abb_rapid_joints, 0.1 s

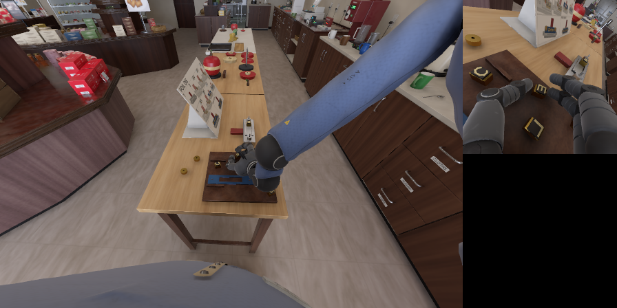R joints 114 7 -128 141 -45 -69 -120, 583 127 861, 70 50 -51, 70 -62 35, 30, tips 0 -25 177, 15 27 178, -15 26 177. Torso joints 554. Camera 132 20 1369, 65 19 -74, 28 -96 0
MoveAbsJ [114.1,6.6,-127.8,141.4,-44.6,-68.7,-119.9], vmax, fine, tool0;
g_MoveTo 29.7;
Set_thumb [0.0,-25.4,177.1];
Set_index [15.2,27.3,177.8];
Set_middle [-15.2,26.3,176.9];
Set_torso [554.4];

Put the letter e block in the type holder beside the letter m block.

MoveAbsJ [115.1,6.3,-127.5,141.7,-45.5,-67.9,-118.3], vmax, fine, tool0;
g_MoveTo 31.7;
Set_thumb [0.0,-28.2,177.1];
Set_index [15.2,26.6,177.8];
Set_middle [-15.2,25.8,177.7];
